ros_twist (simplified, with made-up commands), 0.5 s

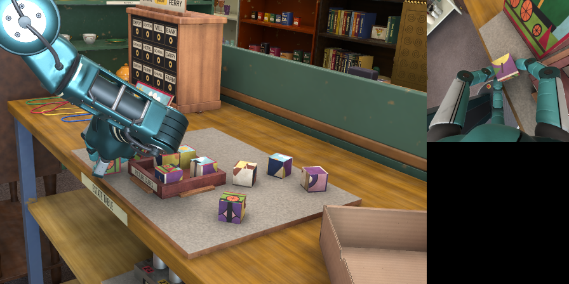R 248 230 39, -22 67 -71, 67 -42 -61, 32, tips 0 -14 153, 39 22 153, -12 7 153. Base. Camera 241 -718 406, 23 92 -33, 97 -22 4

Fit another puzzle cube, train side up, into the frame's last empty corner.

twist: {linear: {x: 0.004, y: 0.010, z: 0.049}, angular: {x: 0.09, y: -0.44, z: 0.32}}
gripper: {position: 0.017}
thumb: {thumb_x: 0.000, thumb_y: 0.000, thumb_z: 0.000}
index: {index_x: 0.000, index_y: 0.000, index_z: 0.000}
middle: {middle_x: 0.000, middle_y: 0.000, middle_z: 0.000}
cmd_vel: {linear: {x: 0.000, y: 0.000}, angular: {z: 0.000}}
